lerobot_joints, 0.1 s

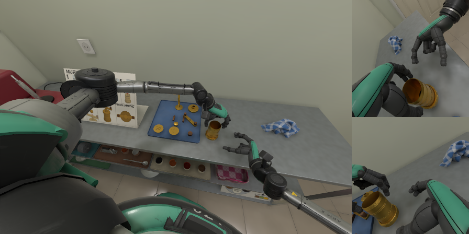R joints 34 59 -78 113 -38 -33 169, 455 -94 53, 36 79 -49, 91 -42 0, 83, tips 15 -2 125, 24 96 125, 6 96 125, -10 40 66, -21 39 60. L joints 79 34 -95 90 87 -41 -16, 495 -1 89, 1 0 -100, -36 93 0, 67, tips 15 -5 124, 24 -88 125, 6 -88 125, -10 -41 63, -22 -40 57. Torso joints 308. Base. Head 23 46. Camera 101 31 561, 59 27 -76, 39 -92 -2
{"right_j1.pos": 34.3, "right_j2.pos": 59.1, "right_j3.pos": -77.8, "right_j4.pos": 113.3, "right_j5.pos": -37.6, "right_j6.pos": -32.8, "right_j7.pos": 168.6, "right_grip.pos": 87, "right_thumb_x.pos": 14.9, "right_thumb_y.pos": -2.1, "right_thumb_z.pos": 124.6, "right_index_x.pos": 23.8, "right_index_y.pos": 96.0, "right_index_z.pos": 125.4, "right_middle_x.pos": 6.0, "right_middle_y.pos": 96.4, "right_middle_z.pos": 125.3, "right_ring_x.pos": -10.0, "right_ring_y.pos": 40.2, "right_ring_z.pos": 66.3, "right_little_x.pos": -21.0, "right_little_y.pos": 38.7, "right_little_z.pos": 59.9, "left_j1.pos": 79.0, "left_j2.pos": 33.6, "left_j3.pos": -94.6, "left_j4.pos": 90.1, "left_j5.pos": 86.8, "left_j6.pos": -41.2, "left_j7.pos": -15.9, "left_grip.pos": 70, "left_thumb_x.pos": 15.1, "left_thumb_y.pos": -5.2, "left_thumb_z.pos": 124.2, "left_index_x.pos": 23.6, "left_index_y.pos": -87.7, "left_index_z.pos": 125.3, "left_middle_x.pos": 6.1, "left_middle_y.pos": -87.7, "left_middle_z.pos": 125.3, "left_ring_x.pos": -9.6, "left_ring_y.pos": -40.6, "left_ring_z.pos": 63.1, "left_little_x.pos": -22.0, "left_little_y.pos": -40.0, "left_little_z.pos": 56.8, "t1.pos": 308.0, "forward.pos": 0.0, "left.pos": 0.0, "turn_left.pos": 0.0, "pan.pos": 23.0, "tilt.pos": 45.8}

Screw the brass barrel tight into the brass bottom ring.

{"right_j1.pos": 34.6, "right_j2.pos": 59.4, "right_j3.pos": -77.8, "right_j4.pos": 113.7, "right_j5.pos": -37.1, "right_j6.pos": -32.9, "right_j7.pos": 168.3, "right_grip.pos": 87, "right_thumb_x.pos": 15.0, "right_thumb_y.pos": -2.4, "right_thumb_z.pos": 124.6, "right_index_x.pos": 23.0, "right_index_y.pos": 96.3, "right_index_z.pos": 125.4, "right_middle_x.pos": 6.0, "right_middle_y.pos": 96.6, "right_middle_z.pos": 125.3, "right_ring_x.pos": -10.1, "right_ring_y.pos": 40.3, "right_ring_z.pos": 65.5, "right_little_x.pos": -20.7, "right_little_y.pos": 38.7, "right_little_z.pos": 60.0, "left_j1.pos": 79.0, "left_j2.pos": 35.0, "left_j3.pos": -95.7, "left_j4.pos": 97.3, "left_j5.pos": 63.1, "left_j6.pos": -42.3, "left_j7.pos": 21.2, "left_grip.pos": 71, "left_thumb_x.pos": 15.0, "left_thumb_y.pos": -5.4, "left_thumb_z.pos": 124.2, "left_index_x.pos": 23.6, "left_index_y.pos": -87.5, "left_index_z.pos": 125.3, "left_middle_x.pos": 6.0, "left_middle_y.pos": -87.8, "left_middle_z.pos": 125.3, "left_ring_x.pos": -9.6, "left_ring_y.pos": -40.6, "left_ring_z.pos": 65.1, "left_little_x.pos": -21.7, "left_little_y.pos": -39.6, "left_little_z.pos": 58.2, "t1.pos": 305.9, "forward.pos": 0.0, "left.pos": -0.1, "turn_left.pos": 0.0, "pan.pos": 23.0, "tilt.pos": 45.8}
